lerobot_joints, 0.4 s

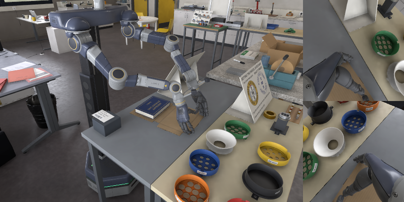R joints -3 62 -70 34 39 -56 132, 693 1 57, 36 60 -71, 28 -80 -53, 96, tips 15 -12 123, 21 104 125, 4 106 125, -14 113 120, -29 104 102. L joints 17 74 -109 46 70 -43 133, 695 120 57, 36 -60 -71, -28 -80 53, 96, tips 15 12 123, 21 -106 124, 4 -106 125, -14 -112 120, -28 -101 104. Torso joints 704. Base. Camera 1012 -898 730, -48 72 -50, 83 56 1
{"right_j1.pos": -2.6, "right_j2.pos": 61.6, "right_j3.pos": -69.7, "right_j4.pos": 34.2, "right_j5.pos": 39.2, "right_j6.pos": -55.9, "right_j7.pos": 132.4, "right_grip.pos": 100, "right_thumb_x.pos": 14.8, "right_thumb_y.pos": -12.1, "right_thumb_z.pos": 122.8, "right_index_x.pos": 21.3, "right_index_y.pos": 103.7, "right_index_z.pos": 124.9, "right_middle_x.pos": 3.9, "right_middle_y.pos": 106.0, "right_middle_z.pos": 125.4, "right_ring_x.pos": -13.5, "right_ring_y.pos": 112.6, "right_ring_z.pos": 119.8, "right_little_x.pos": -28.6, "right_little_y.pos": 104.3, "right_little_z.pos": 102.3, "left_j1.pos": 17.1, "left_j2.pos": 73.5, "left_j3.pos": -109.0, "left_j4.pos": 46.0, "left_j5.pos": 70.1, "left_j6.pos": -43.2, "left_j7.pos": 133.3, "left_grip.pos": 100, "left_thumb_x.pos": 15.3, "left_thumb_y.pos": 11.8, "left_thumb_z.pos": 123.2, "left_index_x.pos": 21.2, "left_index_y.pos": -105.5, "left_index_z.pos": 124.3, "left_middle_x.pos": 3.9, "left_middle_y.pos": -106.0, "left_middle_z.pos": 125.4, "left_ring_x.pos": -13.9, "left_ring_y.pos": -111.9, "left_ring_z.pos": 119.8, "left_little_x.pos": -27.6, "left_little_y.pos": -101.3, "left_little_z.pos": 103.9, "t1.pos": 704.4, "forward.pos": 0.0, "left.pos": 0.0, "turn_left.pos": 0.0}

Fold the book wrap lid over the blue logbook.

{"right_j1.pos": 0.0, "right_j2.pos": 61.8, "right_j3.pos": -69.3, "right_j4.pos": 39.5, "right_j5.pos": 38.7, "right_j6.pos": -58.5, "right_j7.pos": 133.4, "right_grip.pos": 100, "right_thumb_x.pos": 14.9, "right_thumb_y.pos": -12.0, "right_thumb_z.pos": 122.8, "right_index_x.pos": 21.4, "right_index_y.pos": 105.4, "right_index_z.pos": 124.2, "right_middle_x.pos": 4.0, "right_middle_y.pos": 106.1, "right_middle_z.pos": 125.4, "right_ring_x.pos": -14.8, "right_ring_y.pos": 104.4, "right_ring_z.pos": 122.4, "right_little_x.pos": -28.4, "right_little_y.pos": 103.9, "right_little_z.pos": 102.6, "left_j1.pos": 19.2, "left_j2.pos": 75.4, "left_j3.pos": -108.1, "left_j4.pos": 50.4, "left_j5.pos": 69.5, "left_j6.pos": -44.5, "left_j7.pos": 135.0, "left_grip.pos": 100, "left_thumb_x.pos": 15.3, "left_thumb_y.pos": 12.1, "left_thumb_z.pos": 123.3, "left_index_x.pos": 21.2, "left_index_y.pos": -105.5, "left_index_z.pos": 124.3, "left_middle_x.pos": 3.9, "left_middle_y.pos": -106.2, "left_middle_z.pos": 125.4, "left_ring_x.pos": -14.1, "left_ring_y.pos": -103.0, "left_ring_z.pos": 123.3, "left_little_x.pos": -27.9, "left_little_y.pos": -104.0, "left_little_z.pos": 102.1, "t1.pos": 704.5, "forward.pos": -0.2, "left.pos": -0.1, "turn_left.pos": 0.0}
